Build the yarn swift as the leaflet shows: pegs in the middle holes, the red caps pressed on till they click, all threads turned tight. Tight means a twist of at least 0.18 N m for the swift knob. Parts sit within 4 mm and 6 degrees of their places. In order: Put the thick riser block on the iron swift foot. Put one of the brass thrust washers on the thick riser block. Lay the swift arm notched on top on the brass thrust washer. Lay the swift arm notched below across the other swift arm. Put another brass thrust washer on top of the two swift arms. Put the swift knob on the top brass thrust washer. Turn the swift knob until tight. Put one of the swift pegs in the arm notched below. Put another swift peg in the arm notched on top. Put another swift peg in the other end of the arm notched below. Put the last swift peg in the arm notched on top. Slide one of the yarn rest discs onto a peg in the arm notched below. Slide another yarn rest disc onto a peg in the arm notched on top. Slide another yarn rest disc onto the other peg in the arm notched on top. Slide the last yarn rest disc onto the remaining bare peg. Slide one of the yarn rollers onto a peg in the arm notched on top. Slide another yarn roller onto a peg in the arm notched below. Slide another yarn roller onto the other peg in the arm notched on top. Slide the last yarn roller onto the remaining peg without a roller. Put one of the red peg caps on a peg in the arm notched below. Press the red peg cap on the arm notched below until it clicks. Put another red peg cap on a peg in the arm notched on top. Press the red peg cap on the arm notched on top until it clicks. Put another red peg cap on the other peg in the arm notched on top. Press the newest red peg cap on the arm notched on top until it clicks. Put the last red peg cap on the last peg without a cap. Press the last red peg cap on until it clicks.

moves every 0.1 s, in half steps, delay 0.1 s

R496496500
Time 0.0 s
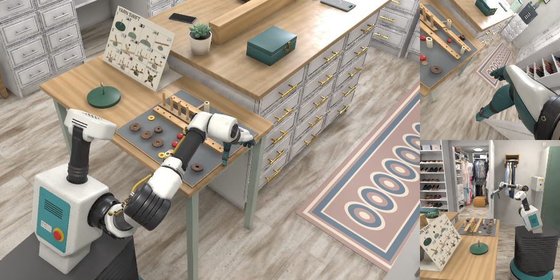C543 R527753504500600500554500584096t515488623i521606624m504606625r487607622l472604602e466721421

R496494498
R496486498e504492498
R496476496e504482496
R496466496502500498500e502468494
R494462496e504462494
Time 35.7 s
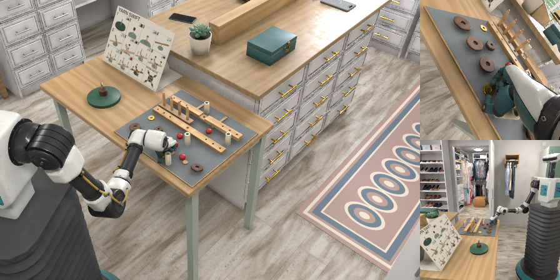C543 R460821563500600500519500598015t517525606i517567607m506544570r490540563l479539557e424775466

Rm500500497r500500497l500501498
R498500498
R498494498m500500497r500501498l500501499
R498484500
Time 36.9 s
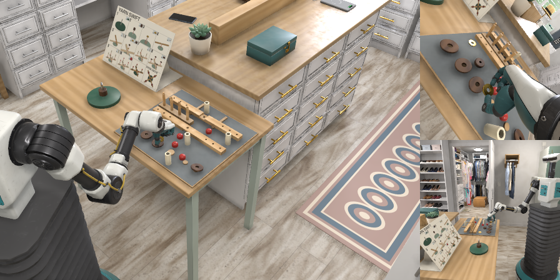C543 R457806577500600500532500595015t517525607i518567608m506545564r490542557l478541552e420772481

R494484525500508498500
hold
hold
hold
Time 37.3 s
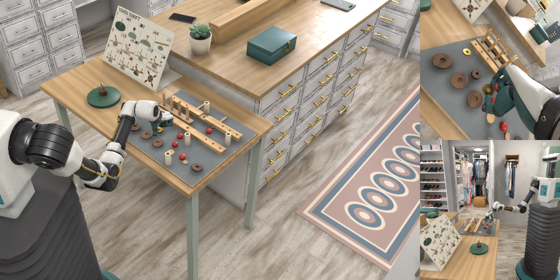C543 R456803584500600500538500592015t517525607i518567608m506545564r490542557l478541552e417769489

hold
B502502502
B508506507
B517512515
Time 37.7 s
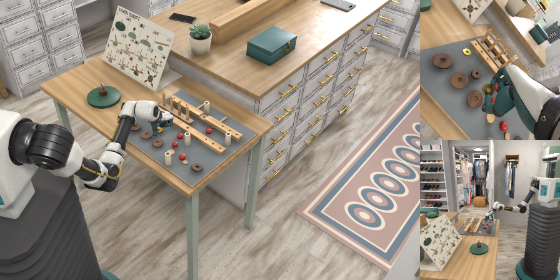C543 R456803584500600500538500592015t517525607i518567608m506545564r490542557l478541552e416769489

B526519524
B533525530
B539529535
B542532538
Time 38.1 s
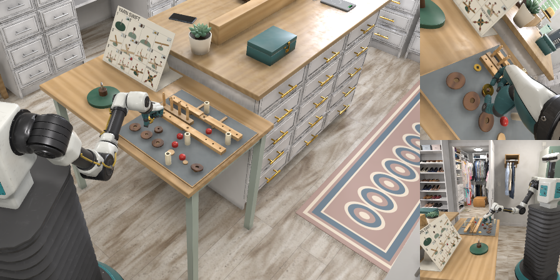C543 R442803601500600500532500595015t517525607i518567608m506545564r490542557l478541552e408769505

B543533540
B542532539
B540531537
B535527533
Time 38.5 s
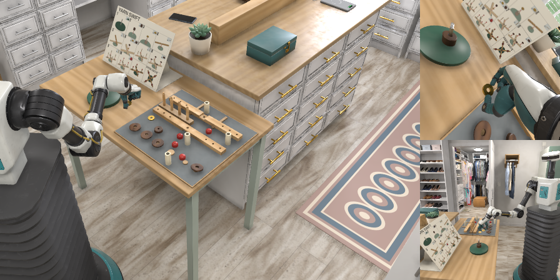C543 R414803631501600500521500598015t517525607i518567608m506545564r490542557l478541552e392769531

B528521526
B520515519
B512509511
hold
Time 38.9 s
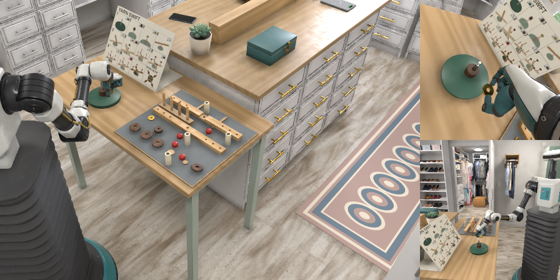C543 R392803650501600500513500599015t517525607i518567608m506545564r490542557l478541552e380769547

hold
hold
hold
hold
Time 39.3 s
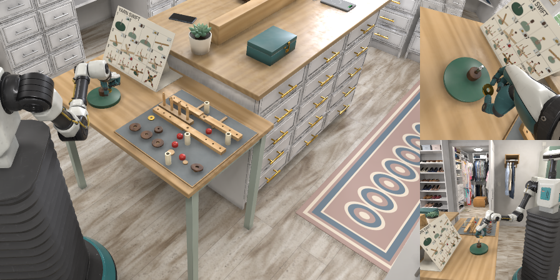C543 R391803650500600500512500599015t517525607i518567608m506545564r490542557l478541552e379769548

hold
hold
hold
hold
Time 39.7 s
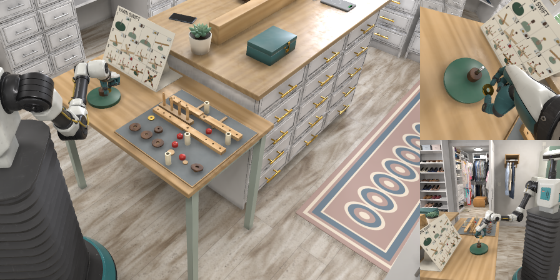C543 R391803651501600500512500599015t517525607i518567608m506545564r490542557l478541552e378769549

hold
R490484507500502500500
R481470519500504500500
R470454530500506500500
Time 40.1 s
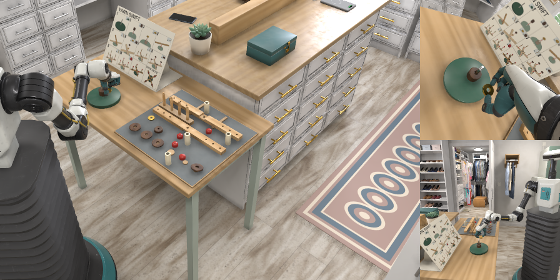C543 R391802651500600500513500599015t517525607i518567608m506545564r490542557l478541552e378769549

R464450535500506500500
R466448535500506500500
R470458530500506500500
R478484522
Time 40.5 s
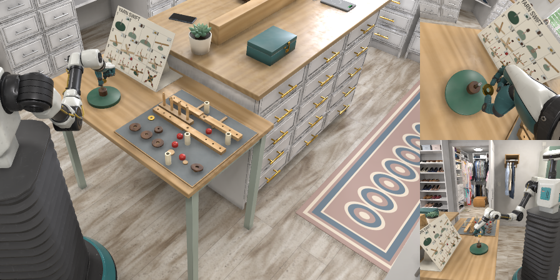C543 R384793658500600500517500599015t517525607i518567608m506545564r490542557l478541552e372763557

R483510513500502500500
R492522505
R498516500
R498510498502500500500
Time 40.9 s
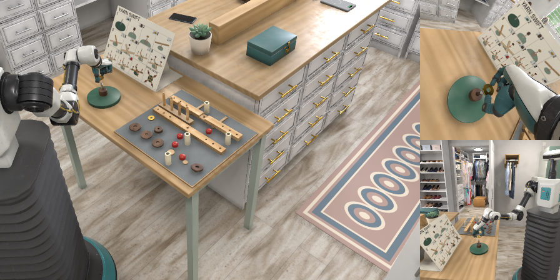C543 R381794662500600499519501598015t517525607i518567608m506545564r490542557l478541552e369761560

hold
hold
hold
hold
R498508496
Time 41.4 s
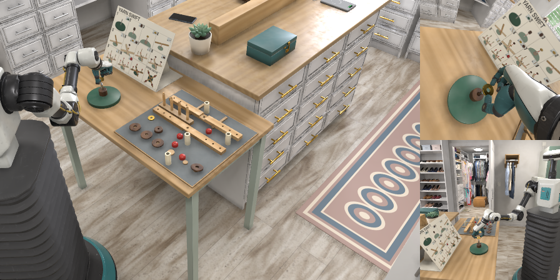C543 R381795662500600500519500598015t517525607i518567608m506545564r490542557l478541552e369761560

R498520496
R498526498
R498520498
R500518498
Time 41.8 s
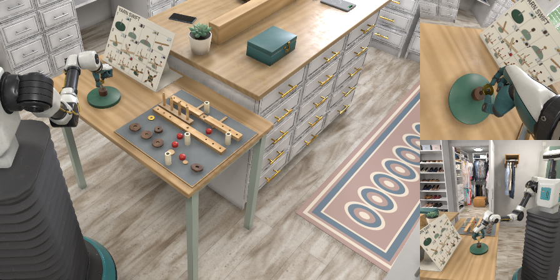C543 R381800662500600500519500598015t517525607i518567608m506545564r490542557l478541552e369762559

R500518498
R498522498
R498526498
R498526498
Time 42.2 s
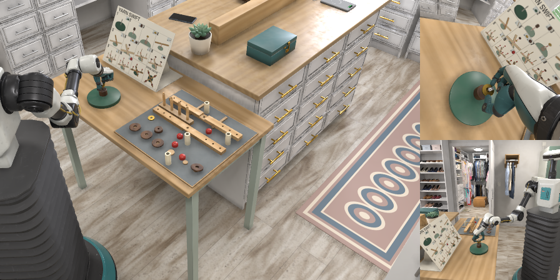C543 R381805662500600500519500598015t517526607i518567608m506545564r490542557l478541552e370762559

R498522498
R498512498
hold
hold
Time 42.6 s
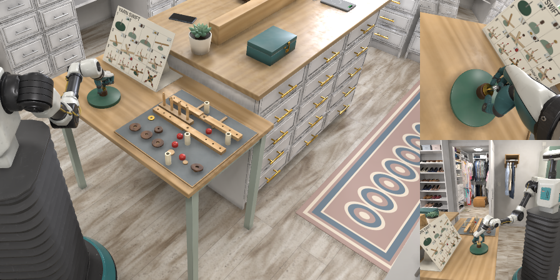C543 R381809662500600500519500598015t517526607i518567608m506545564r490542557l478541552e370762558

Rt500501499i500498499
R498496498t500499500i500499500
Rt500498500i500502500
R498494498t500495500i500504500
Rt499494500i499508500m500499503r500500502l500500502
Rm500499505l500500503
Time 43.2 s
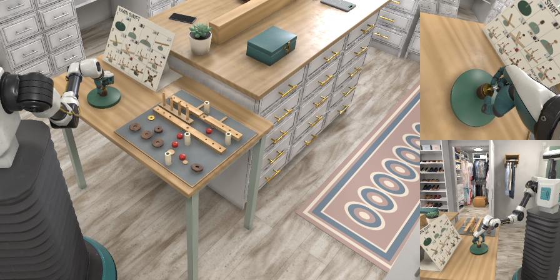C543 R381809662500600500519500598020t517522607i517570608m506545564r490542557l478541552e370763558

Rm500500506r500498506l500500503
Rm500500506l501497504
Rm500500505r500499505l501498503
R498486498r500500502l501499503
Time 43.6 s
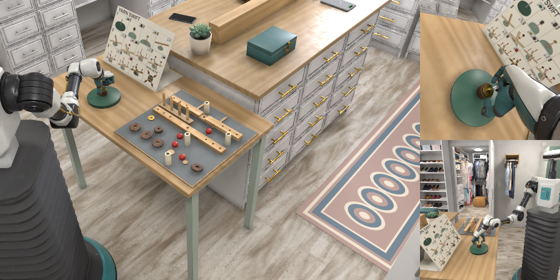C543 R381809662500600500519500598025t516519607i516575608m506544572r490540563l478539557e370763558

R498468498m500500502r500500502
R498446498l500500502
R498424498l500500501
R500414498
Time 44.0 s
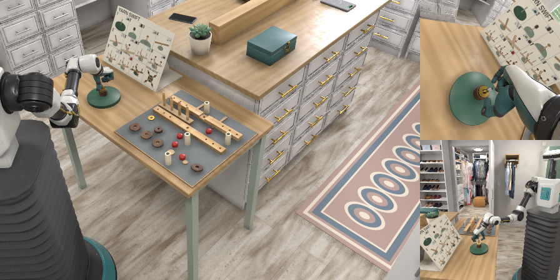C543 R381802662500600500519500598025t516519607i516575608m506544574r490540566l479539559e369762559

R500414500
R506432504
R515458507
R517480507
